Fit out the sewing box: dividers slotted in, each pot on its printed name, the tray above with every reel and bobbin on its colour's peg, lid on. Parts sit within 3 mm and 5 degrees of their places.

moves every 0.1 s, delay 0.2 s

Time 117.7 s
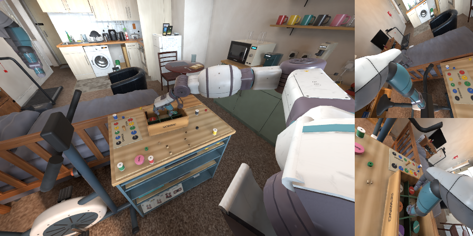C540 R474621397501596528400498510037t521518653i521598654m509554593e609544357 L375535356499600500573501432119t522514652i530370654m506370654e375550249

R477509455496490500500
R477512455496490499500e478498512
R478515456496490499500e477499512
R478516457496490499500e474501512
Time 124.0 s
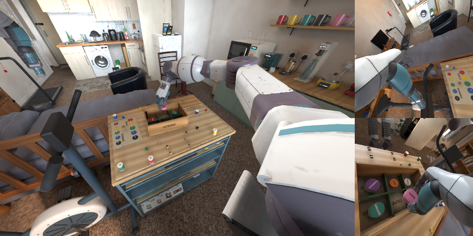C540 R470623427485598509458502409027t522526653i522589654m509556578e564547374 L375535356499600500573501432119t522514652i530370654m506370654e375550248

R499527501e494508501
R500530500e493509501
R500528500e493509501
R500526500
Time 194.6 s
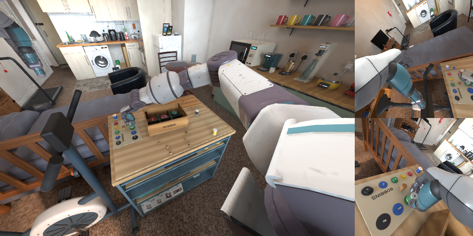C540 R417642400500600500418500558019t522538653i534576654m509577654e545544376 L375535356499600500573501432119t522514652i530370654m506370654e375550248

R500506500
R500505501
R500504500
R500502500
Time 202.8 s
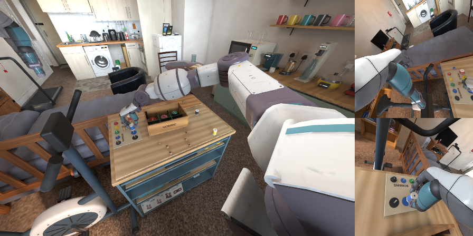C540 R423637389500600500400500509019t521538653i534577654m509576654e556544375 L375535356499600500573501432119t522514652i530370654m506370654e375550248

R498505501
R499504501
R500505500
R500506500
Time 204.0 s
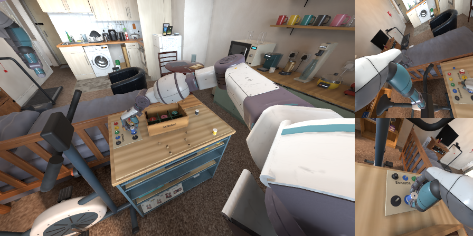C540 R422644389500600500400500509019t521538653i534577654m509576654e553547375 L375535356499600500573501432119t522514652i530370654m506370654e375550248

R500503500
hold
hold
Rt501505499i499497499m500498499
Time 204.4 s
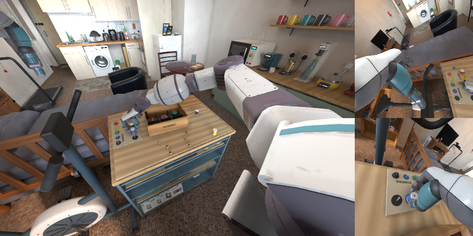C540 R422646389500600500400500509019t521538653i534577654m509576654e553548375 L375535356499600500573501432119t522514652i530370654m506370654e375550248

Rt500501500i500499500m500499500
Rt500499500i500501500m500501500
hold
Rt500499500i500501500m500501500
Rt500499500i500501500m500502500
Rt500495500i500505500m500505500
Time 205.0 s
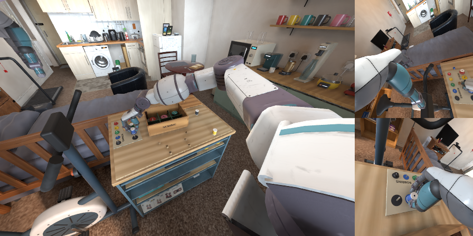C540 R422646389500600500400500509021t521536653i534578655m509578654e553548375 L375535356499600500573501432119t522514652i530370654m506370654e375550248

Ri500505500m500505500
Rt500497500m500504500
Ri500501500
hold
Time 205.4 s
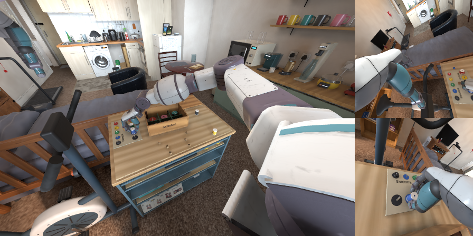C540 R422646389500600500400500509029t521533653i534582655m509582654e553548375 L375535356499600500573501432119t522514652i530370654m506370654e375550248

hold
R500492500
R499482501
R496471505500502500500e502487500
R492468510500504500500t500503500i500498500m500498500e498485500
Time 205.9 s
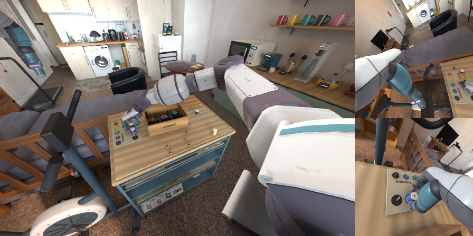C540 R423645389500600500400500509032t521532653i534584655m509584654e553548375 L375535356499600500573501432119t522514652i530370654m506370654e375550248

R482479521500507500500t500502500i500499500m500499500e484490501
R473494532500510500500t501506499i500498499m500498499e469498502
R468503538500512499500t500502500i500498500m500498500e462503501
R467503540501513500500t500503500e460503500
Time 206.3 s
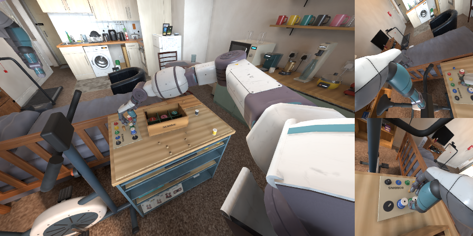C540 R418633394500600500401500515029t521534653i534582655m509582654e551543376 L375535356499600501573501432119t522514652i530370654m506370654e374550249

R468502540501513500500t500505499i500498500m500498500e459503498
R470503538501513500500t500499500i500499500m500499500e459505496
R469501538501513501500t500498500e456505495
R469504538502513500500
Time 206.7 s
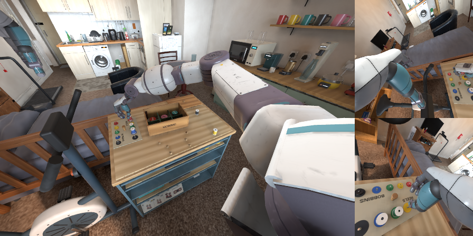C540 R405634410501600499406501533023t522537653i534581655m509580654e535544375 L375535356499600500573501432119t522514652i530370654m506370654e375550248

R474513532502513500500
R480519525502512500500
R490518515502508500500
R497513506501505501500
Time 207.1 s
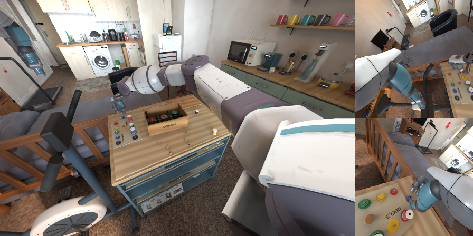C540 R393636425501600499413501550024t521536653i534580654m509580654e517548372 L375535356499600500573501432119t522514652i530370654m506370654e375550248

R501507502501503501500
R501504500
hold
R499502500
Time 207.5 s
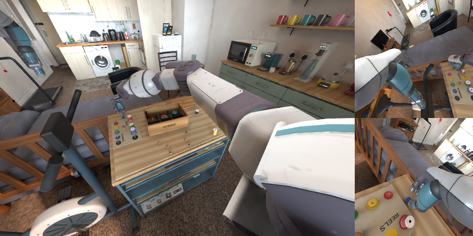C540 R390642429500600499418501558024t521536653i534580654m509580654e511551371 L375535356499600500573501432119t522514652i530370654m506370654e375550248

hold
hold
hold
R500505500
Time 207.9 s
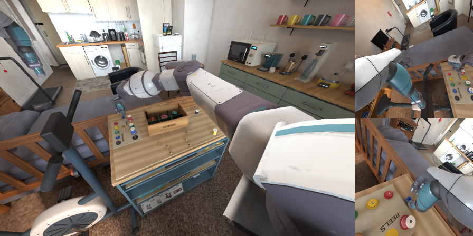C540 R390643429500600500418500558024t521536653i534580654m509580654e511552370 L375535356499600500573501432119t522514652i530370654m506370654e375550248

R500511500501500500500e496502499
R499516500
R499515500t500501500i500499500m500499500
R500514500t500504500i500495500m500495500
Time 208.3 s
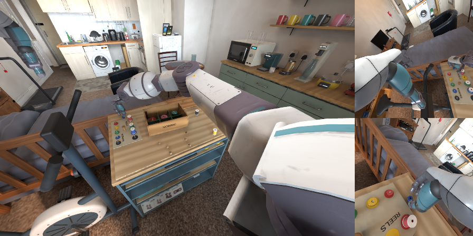C540 R390645429500600501418500558024t521536653i534580654m509580654e510552370 L375535356499600500573501432119t522514652i530370654m506370654e375550248

R500509500
R500505500t500504500i500495500m500495500
Rt500505500i500495500m500495500
Ri500495500m500495500
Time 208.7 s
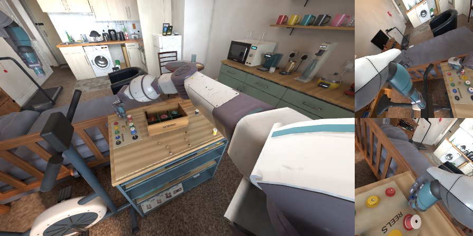C540 R389650429500600501418500558018t521537653i534576655m509576654e508555370 L375534356499600500573501432119t522514652i530370654m506370654e375550249

Rt500505500i500495500m500495500
Rt500506500i500495500m500495500
Rt501507499i500495500m500495500
Rt501504499m500498500
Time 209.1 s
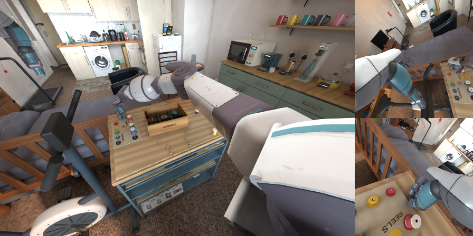C540 R389649429500600500418500558011t521539654i534570655m509570654e508555370 L375535356499600500573501432119t522514652i530370654m506370654e375550249

Rt501507498i499498499m500499499
Rt501509497m500498498
hold
Rt501510498i499497499m500497499
Ri499496499
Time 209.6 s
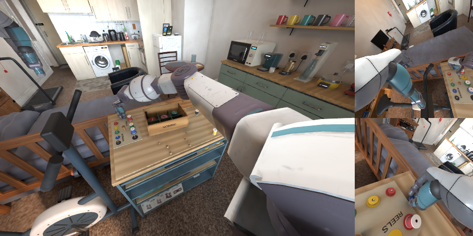C540 R389649429500600500418500558008t521540654i534568655m509568654e508555370 L375535356499600500573501432119t522514652i530370654m506370654e375550249

hold
R501504500
R501497499
R501489495
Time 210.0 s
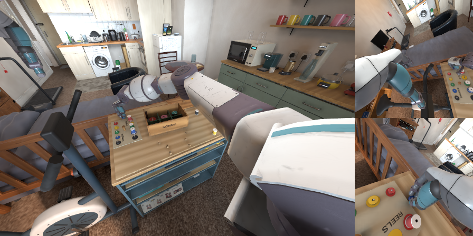C540 R389649430500600501418500558007t521541654i534568655m509568655e508555370 L375535356499600500573501432119t522514652i530370654m506370654e375550249

R504484479500497500500e515482506
R507483461500493500500e524477507
R510486450499491500500t500502500m499499500e527478507
R508490458499493500500
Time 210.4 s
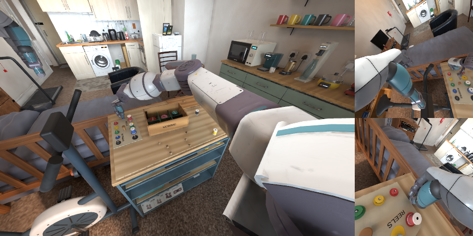C540 R391645423500600501417500555000t522549652i533565654m509566654e512551371 L375535356499600500573501432119t522514652i530370654m506370654e375550248

R504497479i500499500m500499500
Ri500498500m500499500
Rt500502499m500498499
hold
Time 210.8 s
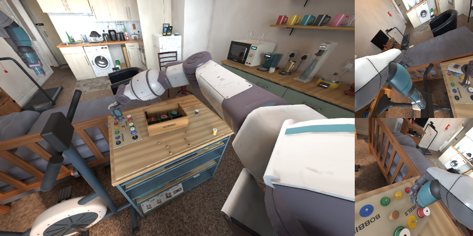C540 R393641410500600501413499549000t522550652i533565654m509565654e520544373 L375534356499600501573501432119t522514652i530370654m506370654e375550249

R501499499500499500500m500499500
R501499499t500500501
Rt500500501
hold
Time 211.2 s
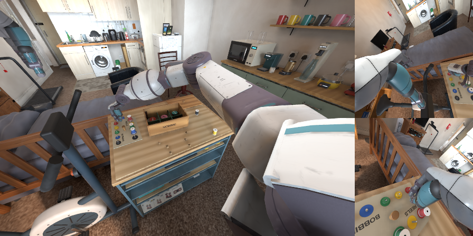C540 R393642410500600501412500548000t522550652i533564654m509564654e521544373 L375535356499600500573501432119t522514652i530370654m506370654e375550248

Rt500504498i500498499m500498499
R500495500i500497499
R500486500t500503499
R501473502t500501500i500499500m500499500
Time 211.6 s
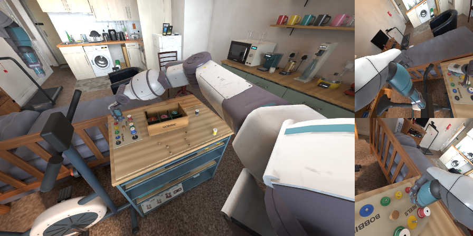C540 R393642410500600500412500548000t522550652i533564654m509563654e521544373 L375535356499600500573501432119t522514652i530370654m506370654e375550248

R503463505e509482501
R507458512e511480501
R511459519e514484501
R513465523e514489501
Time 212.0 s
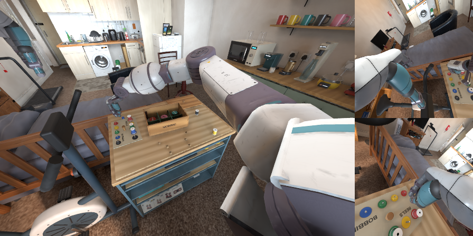C540 R394629411500600501412499548000t522549653i534564654m509563654e523540374 L375535356499600500573501432119t522514652i530370654m506370654e375550248

R513472523e510492501
R509479519
R505487511 L500499500
R503495505
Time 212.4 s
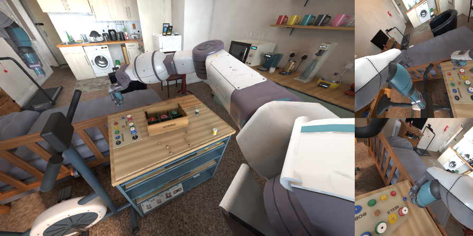C540 R399615421500600501412500548000t522549653i534564654m509563654e529534374 L375535356499600500573501432119t522514652i530370654m506370654e375550248

R501497503
hold
hold
hold
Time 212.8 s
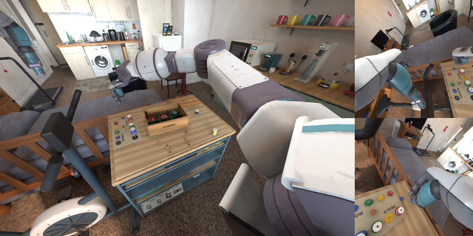C540 R400612423500600500412500548000t522549653i534564654m509563654e530534374 L375535356499600500573501432119t522514652i530370654m506370654e375550248

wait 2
R500492500
R500487500
R496497502500502500500
R492514503500505500500
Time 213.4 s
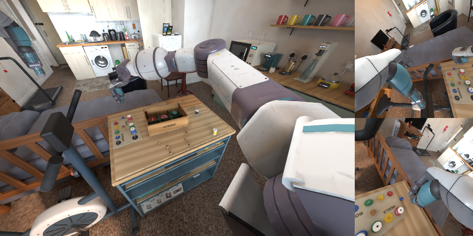C540 R400610423500600500412500548000t522549653i534564654m509563654e530533374 L375535356499600500573501432119t522514652i530370654m506370654e375550248

R488532505500506500500t500498500i500503500m500504500e481510498
R487542506500507500500t500491501i500507500m500511501e479513497
R488547506500507500500t500487501i502518502m500515501e477519497
R488546506501507500500i500514501m500513501e476521496
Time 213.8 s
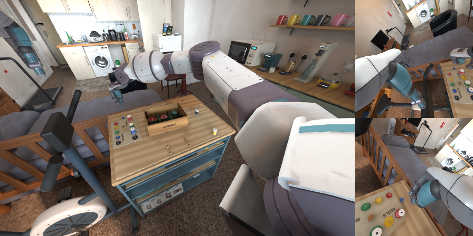C540 R397618425500600500416500554000t521548653i534565654m509565654e525535374 L375535356499600500573501432119t522514652i530370654m506370654e375550249

R489542505501507500500i500509500m500508500e476520495
R491536504501506500500e479518495
R493525503501504500500e486513496
R496514502e492508498
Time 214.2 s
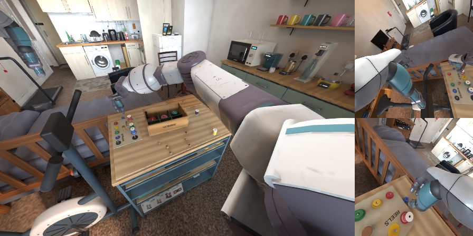C540 R392637427501600500422501562023t521537654i534580655m509580655e515544372 L375535356499600500573501432119t522514652i530370654m506370654e375550248

R499507501500501500500e496504499
R499503501
hold
hold
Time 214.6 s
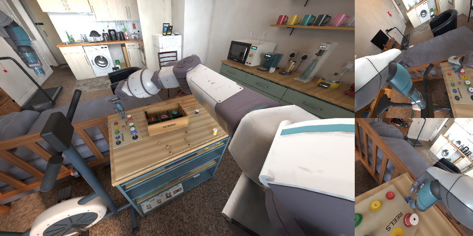C540 R390642427501600500424501564024t522536654i534580655m509580654e511548371 L375534356499600500573501432119t522514652i530370654m506370654e375550248

hold
hold
hold
R500505500501500501500
R500511501
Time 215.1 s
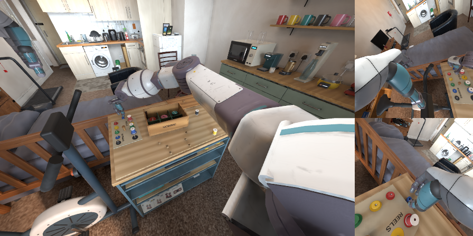C540 R390643427501600500424501564024t522536654i534580655m509580654e510548370 L375535356499600500573501432119t522514652i530370654m506370654e375550248

R500516501
R499516501t500504500i500498500m500498500
R499514500t500507500i500495500m500495500
R500509500i500495500
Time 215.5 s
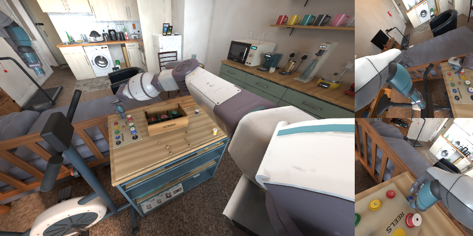C540 R390647428500600501424500564024t522536654i534580655m509580654e510550370 L375535356499600500573501432119t522514652i530370654m506370654e375550248

R501506500t500506500i500494500m500495500
Rt500507499i500494500m500495500
Rt500507499i500494500m500495500
Rt500507499i500494500m500495500
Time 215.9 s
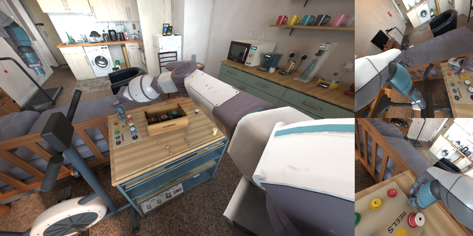C540 R390649428500600500424500564012t521542654i534574655m509575655e508553370 L375534356499600501573501432119t522514652i530370654m506370654e375550249

Rt500502499i500494499m500500499
Rt500505498i499498499m500499499
R500505501t501509497i499498498m500497498
R501497500i499499499e501493501
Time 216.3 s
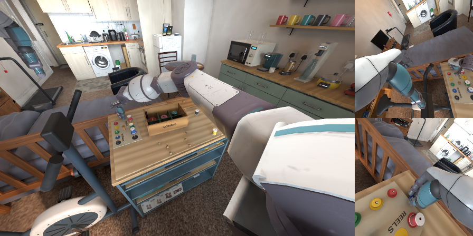C540 R390649428500600500424500564007t521542654i535568655m509572655e508553370 L375535356499600500573501432119t522514652i530370654m506370654e375550249

R501489496
R504484480500496500500m500496499
R507484461500491500500t500501500m500499500
R509485452500489500500t500501500i500499500e526481507
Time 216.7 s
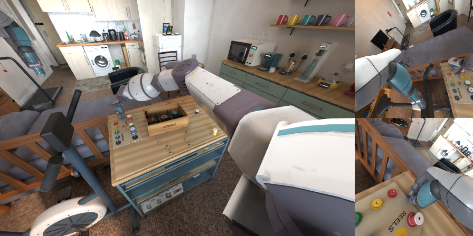C540 R390647426500600501423500564000t522550652i533567654m509569653e510550370 L375535356499600500573501432119t522514652i530370654m506370654e375550248

R508489459500491500500t499497502i500499501m500500501e519485505
R504496479t499500501i500497500m500497501
Rt499501501i500497500
R499501501t499500500i500499500m500501500
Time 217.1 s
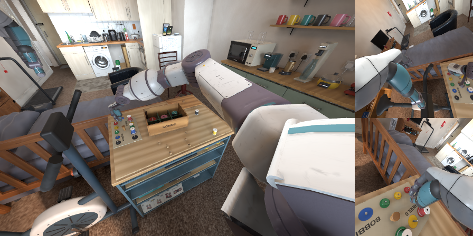C540 R393641409500600502415499553000t522549653i534567655m509569654e519543373 L375534356499600500573501432119t522514652i530370654m506370654e375550249

R500498500500500500500t500504499i500498499m500499499
R500490499t501506498i499497499m500498499
R501480500
R502468504t501503499
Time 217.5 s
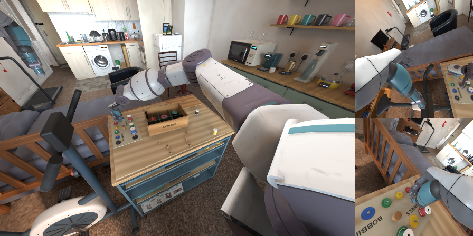C540 R394641409500600501415499553000t521551653i534564654m509567654e521542373 L375535356499600500573501432119t522514652i530370654m506370654e375550248

R505460508t500501500i500498500m499500500e511480501 L500500500
R510459515m499500500e513479501
R513461521e515484501
R514468523e514490501
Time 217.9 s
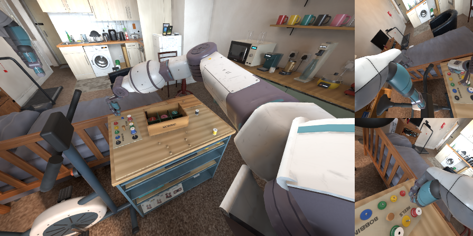C540 R395626411499600502415499553000t521551653i534564655m509566654e524537373 L375534356499600500573501432119t522514652i530370654m506370654e375550248

R513475520t501503499m501499500e512494501
R509484514e509495500
R504491508
R501497503
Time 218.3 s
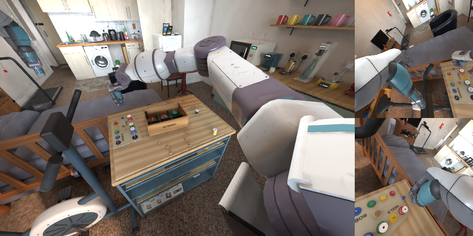C540 R401614420500600501415499553000t521551653i534564655m509566654e530532374 L375534356499600500573501432119t522514652i530370654m506370654e375550248

R501498502
hold
hold
hold
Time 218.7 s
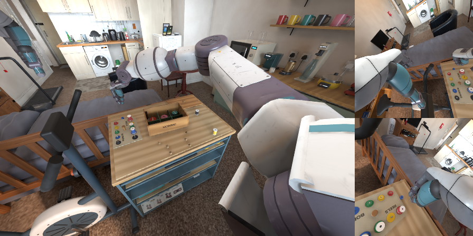C540 R402612422500600501415499553000t521551653i534564655m509566654e531531374 L375534356499600500573501432119t522514652i530370654m506370654e375550248

hold
hold
R500493500
R499488500
R494499502500501500500
